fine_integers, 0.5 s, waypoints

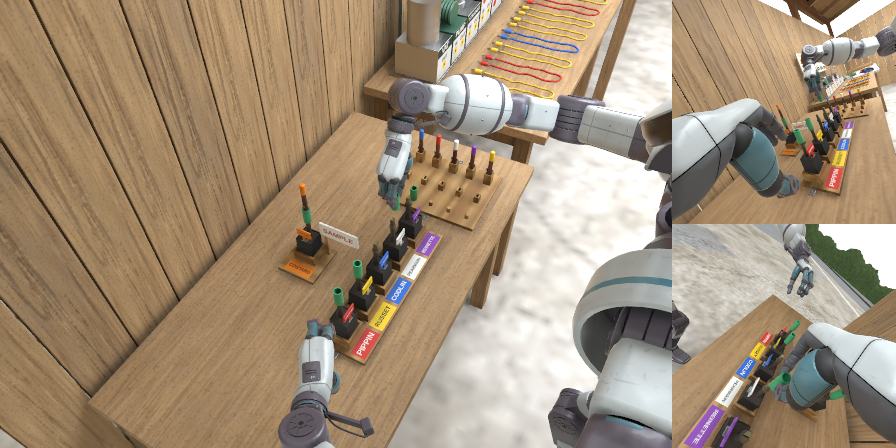R 652 -128 234, 0 1 -100, -10 100 1, 6, tips 22 39 152, 24 76 154, 9 56 79. L 540 319 214, 22 -52 -83, -59 60 -53, 68, tips 21 -14 153, 30 -102 155, 6 -102 155. Base. Camera 150 735 1242, 42 -52 -74, -82 -57 -7
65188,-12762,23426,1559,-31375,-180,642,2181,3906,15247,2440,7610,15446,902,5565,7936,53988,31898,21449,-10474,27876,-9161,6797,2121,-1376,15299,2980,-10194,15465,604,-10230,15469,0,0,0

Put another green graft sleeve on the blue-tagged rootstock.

64736,-2512,22051,1837,-31417,-437,0,2269,4921,14975,2575,6616,15146,902,5567,7926,54012,31885,21440,-10473,27868,-9176,6846,2104,-1386,15284,2983,-10193,15467,607,-10251,15434,-1,0,-2
